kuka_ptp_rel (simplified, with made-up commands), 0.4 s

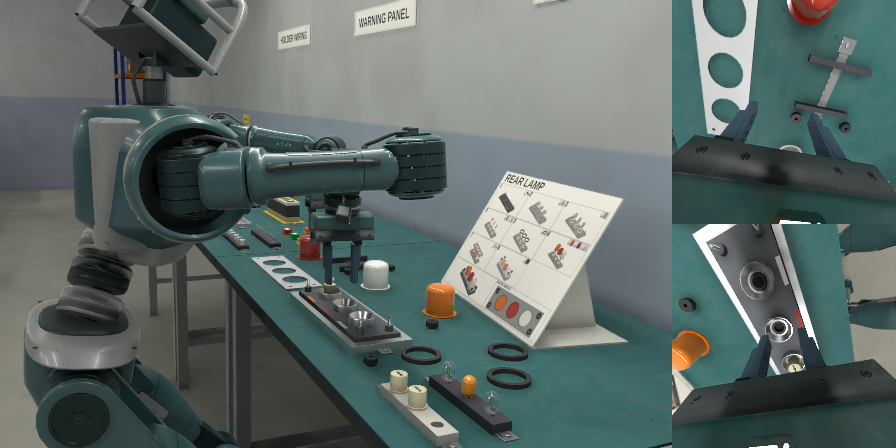R joints 96 27 -97 118 -87 84 9, 353 -52 87, 0 0 -100, -99 15 0, 38. L joints 98 58 -101 101 -87 85 -47, 464 292 86, 1 0 -100, 100 0 1, 70. Torso joints 303. Base. Camera -113 -1163 419, 37 91 -19, 93 -37 2

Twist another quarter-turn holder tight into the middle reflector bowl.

R: PTP_REL {A1 1.85, A2 22.07, A3 -2.40, A4 11.30, A5 -0.85, A6 0.14, A7 -13.12}
